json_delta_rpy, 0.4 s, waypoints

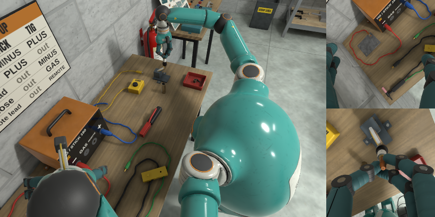R 537 -314 183, 0 -1 -100, -41 -91 1, 0, tips 0 -6 144, 12 12 146, -12 0 143. L 298 446 423, 60 -10 -80, -55 -77 -31, 126, tips 0 75 145, 12 -74 147, -12 -74 147. Base. Camera 31 453 840, 36 -52 -78, -84 -54 -3

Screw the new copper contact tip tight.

{"right": {"position": {"x": 6.0, "y": 0.8, "z": -0.1}, "rotation": {"roll": 0.0, "pitch": -0.4, "yaw": -55.5}, "thumb": {"thumb_x": 0.0, "thumb_y": 15.0, "thumb_z": -8.3}, "index": {"index_x": 0.0, "index_y": -15.5, "index_z": -6.5}, "middle": {"middle_x": 0.0, "middle_y": -7.1, "middle_z": -3.5}}, "left": {"position": {"x": -0.1, "y": -0.1, "z": 0.2}}, "base": {"forward": -0.1, "left": -0.1, "turn_left": 0.0}}
